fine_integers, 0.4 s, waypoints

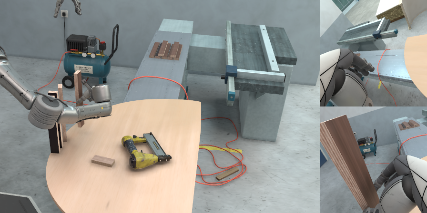R 470 -270 1064, -45 62 -65, 81 58 0, 20, tips 14 25 134, 17 74 135, 7 48 68, -11 47 60. L 544 -28 1415, 0 0 -100, -100 0 0, 104, tips 9 10 133, 25 -112 135, 6 -113 135, -11 -113 131. Camera -252 -1803 1986, 54 68 -49, 80 -60 4
46983,-26964,106411,-10665,-20615,-4891,1998,1441,2505,13371,1726,7405,13526,706,4840,6788,-1112,4697,6026,54413,-2759,141505,-22220,22204,51,10370,877,991,13309,2492,-11246,13485,648,-11255,13531,-1139,-11323,13129

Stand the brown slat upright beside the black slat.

44401,-23499,103899,-9691,-20999,-4418,489,1829,6740,11589,2376,3051,11406,707,4814,6789,-1111,4705,6028,54369,-2755,141524,-22219,22208,23,10370,877,991,13309,2492,-11247,13485,648,-11255,13532,-1139,-11323,13129
